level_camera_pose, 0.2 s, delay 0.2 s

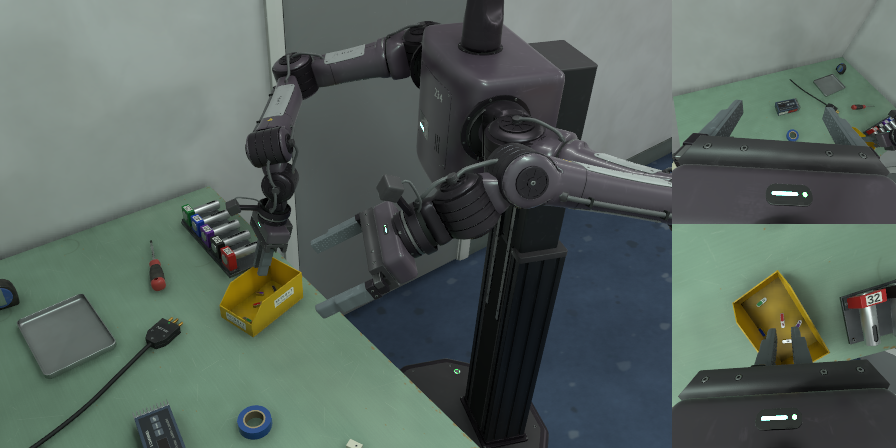R -177 911 1106, -26 96 -10, -38 0 92, 19. L -26 573 676, -87 50 -2, -8 -9 99, 110. Base. Camera 1021, -1 59 81, 100 2 0
R456728526474596490462500592019 L494643419413550498492491599110 B500500500

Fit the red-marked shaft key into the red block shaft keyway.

R452736524474596490462500592019 L493643419
